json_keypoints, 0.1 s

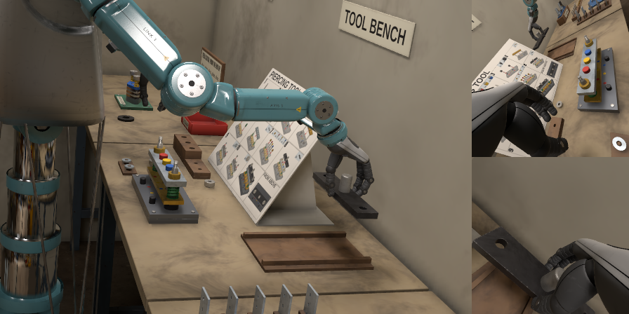R 583 -461 983, 0 0 -100, 99 -17 0, 44, tips 15 17 125, 24 76 126, 7 76 126. L 353 144 1017, 0 0 -100, -57 82 0, 39, tips 15 -20 124, 24 -74 125, 7 -74 125. Base. Camera -370 -1679 1520, 46 83 -31, 89 -44 12
{"right": {"points": [583.5, -460.6, 1103.1, 551.4, -455.1, 983.3, 614.7, -466.1, 983.0], "thumb": [15.5, 16.8, 124.5], "index": [24.3, 76.0, 125.7], "middle": [7.0, 76.2, 125.8]}, "left": {"points": [353.1, 144.3, 1136.7, 336.3, 168.3, 1016.7, 369.7, 119.8, 1016.8], "thumb": [14.7, -19.8, 124.3], "index": [23.8, -74.1, 124.9], "middle": [6.5, -73.5, 125.3]}, "base": [0.0, 0.0, 0.000]}

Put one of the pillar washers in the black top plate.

{"right": {"points": [537.2, -455.2, 1123.7, 512.8, -450.9, 1003.7, 561.4, -459.2, 1003.7], "thumb": [17.3, 42.7, 118.3], "index": [22.7, 62.0, 123.1], "middle": [6.4, 63.1, 121.9]}, "left": {"points": [335.1, 163.2, 1097.8, 316.1, 185.7, 977.8, 354.0, 140.2, 977.9], "thumb": [14.8, -19.6, 124.4], "middle": [6.5, -73.6, 125.2]}}
